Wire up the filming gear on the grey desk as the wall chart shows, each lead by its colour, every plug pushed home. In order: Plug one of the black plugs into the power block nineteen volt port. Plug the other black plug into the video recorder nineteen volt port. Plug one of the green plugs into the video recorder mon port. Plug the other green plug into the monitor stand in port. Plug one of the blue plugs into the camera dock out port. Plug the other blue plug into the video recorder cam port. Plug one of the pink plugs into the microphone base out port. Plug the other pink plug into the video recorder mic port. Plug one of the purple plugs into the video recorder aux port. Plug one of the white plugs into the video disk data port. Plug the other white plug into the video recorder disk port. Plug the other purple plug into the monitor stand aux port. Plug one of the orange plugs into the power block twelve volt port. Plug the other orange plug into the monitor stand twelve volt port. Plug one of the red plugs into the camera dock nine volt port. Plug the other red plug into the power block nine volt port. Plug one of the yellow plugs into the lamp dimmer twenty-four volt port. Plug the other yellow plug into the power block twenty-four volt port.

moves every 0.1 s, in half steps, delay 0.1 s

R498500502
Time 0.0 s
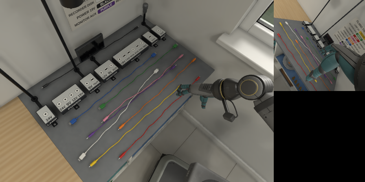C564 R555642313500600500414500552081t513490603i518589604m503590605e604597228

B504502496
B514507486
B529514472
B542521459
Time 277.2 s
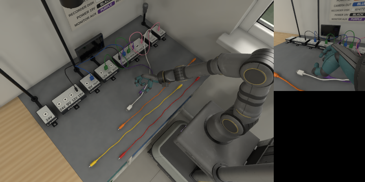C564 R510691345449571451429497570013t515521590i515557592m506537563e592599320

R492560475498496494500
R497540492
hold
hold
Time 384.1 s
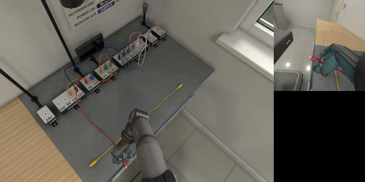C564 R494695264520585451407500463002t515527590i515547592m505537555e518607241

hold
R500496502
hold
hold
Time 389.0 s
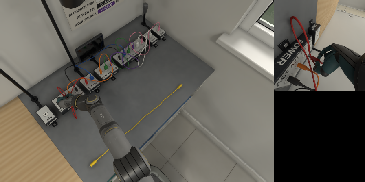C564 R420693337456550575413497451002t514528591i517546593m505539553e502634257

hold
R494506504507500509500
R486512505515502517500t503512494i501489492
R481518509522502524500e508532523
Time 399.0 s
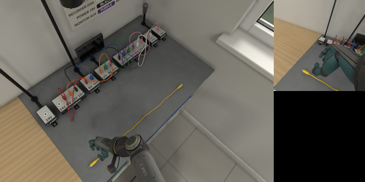C564 R467680271462585463430500571012t514522590i514557592m505536562e525596212

R500556502
R500574502
R500582500
R502582500
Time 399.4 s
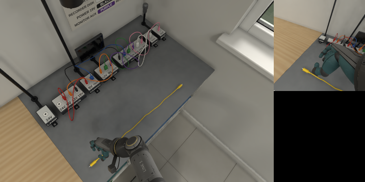C564 R467687271462585463430500571012t514522590i514557592m505536562e523597216

R502570500
R502556500
R500536500
hold
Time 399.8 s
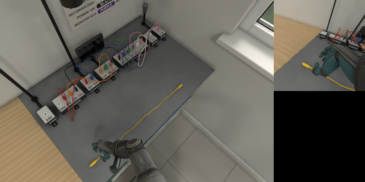C564 R467698271462584463430500571012t514522590i514557592m505536562e521599224

hold
hold
hold
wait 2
R494508496
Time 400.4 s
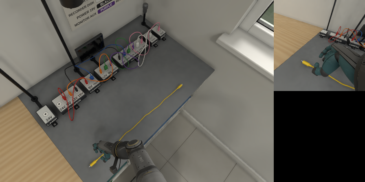C564 R467701271462585463430500571012t514522590i514557592m505536562e520600226

R487518491500502498500
R479530482500504498500
R474540476500506498500
R476546474500506498500
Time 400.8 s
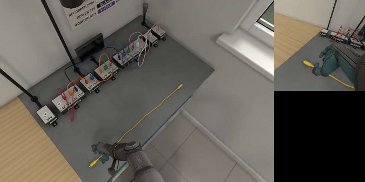C564 R465703269462585463431500572012t514522590i514557592m505536562e519601227

R476548476500506498500
R481544480
R485538485
R491532491
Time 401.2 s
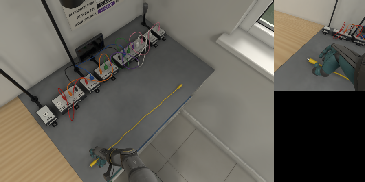C564 R462710266462585464433501574012t514522590i514557592m505536562e516603230

R494524496
R498516500
hold
hold
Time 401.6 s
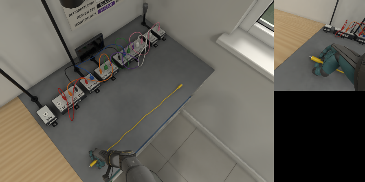C564 R461714265462585464433501574012t514522590i514557592m505536562e514605233

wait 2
Rt500505500i500495500
hold
Ri500495500
Ri501495500
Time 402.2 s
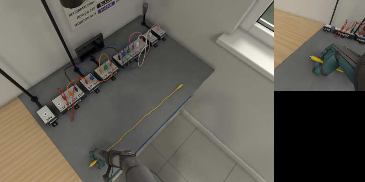C564 R461714265462585465433501574007t514525590i515554592m505536562e514605234

Ri501495500
Rt501501500i501495500
Rt500498500i500499500
Rt500500499i500498499m500500499
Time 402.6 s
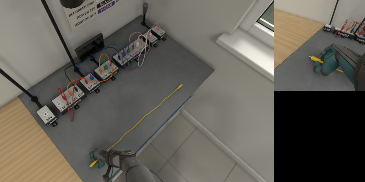C564 R461714265462585465433501574003t514527591i516549592m505536562e514605234

Rt500502498i500497497m500500497
Ri500497498
R500496500t501504499i501496499m500500497
R500490500m500500497
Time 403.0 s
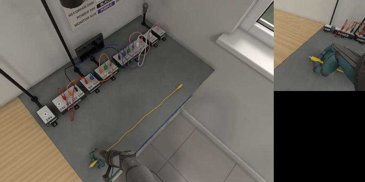C564 R461714265462585465433501574003t514527590i515548591m505536560e514605234

R500480500
R500468500t500504499i500496498m500500497
R500446500t500505499
R500420502m500500498
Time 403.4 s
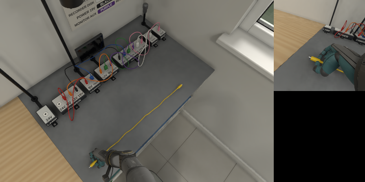C564 R461712265462585465433501574002t515527590i516547592m505536557e515604232

R500406502
R500408502
R502424500t501504498m500501499
R500448500
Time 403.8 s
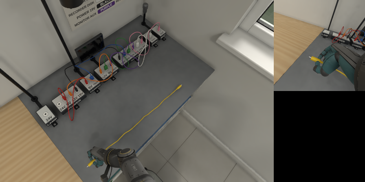C564 R461700265462585465433500574002t514528591i515547592m505536555e519599222

R500468502
hold
hold
hold
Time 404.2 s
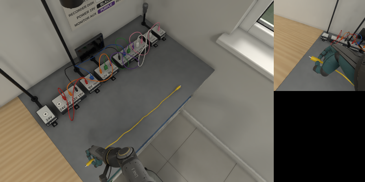C564 R461693265462585465433501574002t515528590i515547592m505537554e522597216

hold
B500499500
B504492500
B510480500
R502500504 B517465500
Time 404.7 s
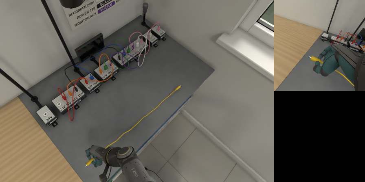C564 R461693265462585465433501574002t515528590i515547592m505537554e522597217

B522453500
B526446501
B527445501
B525450500
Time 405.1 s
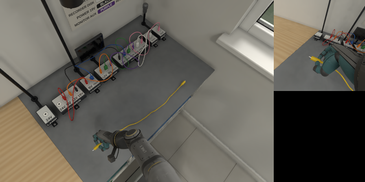C564 R468693283462585465433501574002t515528590i515547592m505537554e528597234

B520459500
B513471500
B506486500
hold
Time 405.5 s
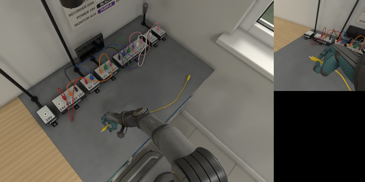C564 R474693301462585464433501574002t515528590i515547592m505537554e535597252

hold
hold
hold
hold
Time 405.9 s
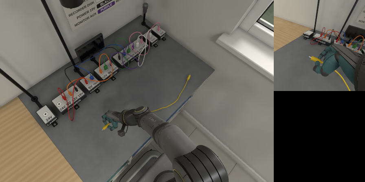C564 R474693301462585464433501574002t515528590i515547592m505537554e535597253

R492484501502498500500t500506497i501494497
R482468503506496500500t501514493i503487492m500500501
R465448505514488501500t503521487i505481486
R451440508520482502500t503523485i505479483m500500499
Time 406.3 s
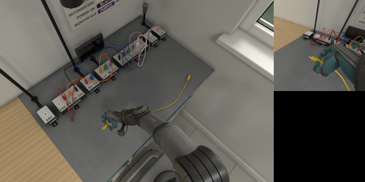C564 R473691302462586465432500574002t514528590i515547592m505537554e535597252

R437442509530474504500
R429452510536470505500t503521486i505479484
R427464508540466505500t502517490i504482488m500501498
R431474509542466505500t501513493i503486491
